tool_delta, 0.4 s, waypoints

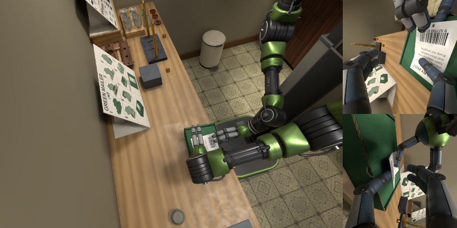R 174 725 259, -94 28 -21, -27 -96 -6, 31, tips 0 -25 145, 12 23 147, -12 23 147. L 91 710 267, 3 47 88, 24 85 -46, 86, tips 0 51 146, 12 -53 147, -12 -53 147. Base. Camera 1619, -3 88 47, 100 4 0

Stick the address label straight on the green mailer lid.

R500486465500500500509t500491501i500501500m500499500 L500507503500499500534t500534491i500500500m500499500 B500500500
